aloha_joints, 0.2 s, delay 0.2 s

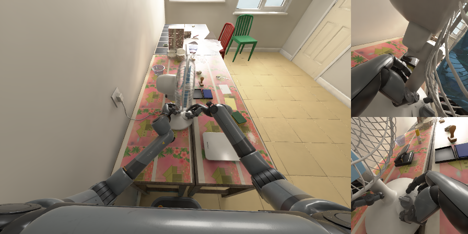R joints 21 22 -20 86 61 -52 35, 629 -71 800, -15 80 -58, 98 4 -19, 28, tips 17 16 124, 26 77 125, 6 44 75, -13 40 67. L joints 11 12 -37 91 -29 -39 122, 637 10 841, 53 -68 -50, -79 -62 1, 32, tips 17 -19 124, 25 -67 125, 6 -68 125, -15 -69 121. Torso joints 630. Camera 126 2 1380, 63 2 -77, 3 -100 0
[0.196, 0.208, -0.650, 1.591, -0.505, -0.677, 2.129, 0.33, 0.017, -0.019, 0.124, 0.025, -0.067, 0.125, 0.006, -0.068, 0.125, -0.015, -0.069, 0.121, 0.373, 0.389, -0.344, 1.493, 1.067, -0.912, 0.606, 0.29, 0.017, 0.016, 0.124, 0.026, 0.077, 0.125, 0.006, 0.044, 0.075, -0.013, 0.040, 0.067, 0.630]

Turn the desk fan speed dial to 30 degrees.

[0.196, 0.207, -0.649, 1.590, -0.507, -0.677, 2.129, 0.16, 0.018, -0.030, 0.122, 0.025, -0.062, 0.124, 0.006, -0.065, 0.124, -0.013, -0.061, 0.121, 0.372, 0.390, -0.344, 1.494, 1.067, -0.913, 0.606, 0.22, 0.017, 0.022, 0.124, 0.026, 0.072, 0.125, 0.006, 0.044, 0.076, -0.013, 0.040, 0.068, 0.630]
